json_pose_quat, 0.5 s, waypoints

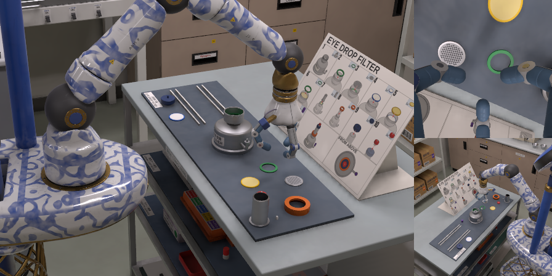R 567 43 72, 0 0 -100, -24 97 0, 46, tips 0 -31 133, 27 15 132, -26 15 132. Base. Camera 103 -1398 949, 16 86 -49, 98 -17 2
{"arm": {"position": [0.567, 0.043, 0.072], "rotation": [0.002, -0.120, 0.993, -0.002], "gripper": 0.046, "thumb": [0.000, -0.031, 0.133], "index": [0.027, 0.015, 0.132], "middle": [-0.026, 0.015, 0.132]}, "base": [0.000, 0.000, 0.000]}

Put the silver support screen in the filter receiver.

{"arm": {"position": [0.594, -0.005, 0.040], "rotation": [-0.001, -0.171, 0.985, 0.000], "gripper": 0.047, "index": [0.028, 0.015, 0.132], "middle": [-0.027, 0.015, 0.132]}}
